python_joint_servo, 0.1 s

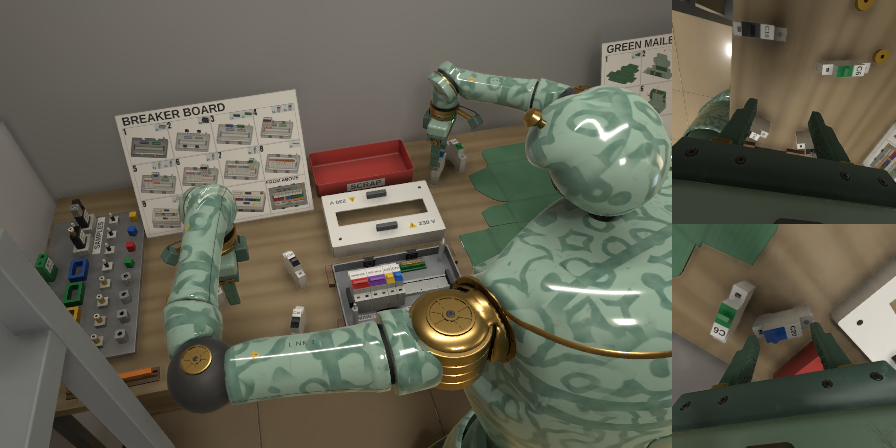R joints 91 20 -87 53 -129 103 -37, 638 -190 877, -1 0 -100, -61 79 1, 64. L joints 96 74 -85 100 126 -112 -45, 468 431 952, 0 0 -100, 95 -31 0, 64. Torso joints 280. Base. Camera -158 508 1761, 60 -30 -74, -49 -87 -5
right.servo_j([1.590, 0.348, -1.516, 0.916, -2.243, 1.798, -0.648])
right.gripper.move(0.064)
left.servo_j([1.670, 1.285, -1.476, 1.747, 2.192, -1.951, -0.784])
left.gripper.move(0.064)
torso.move(0.280)
base.move(0.000, 0.000, 0.000)

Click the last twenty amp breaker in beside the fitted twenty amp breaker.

right.servo_j([1.565, 0.344, -1.513, 0.908, -2.246, 1.768, -0.638])
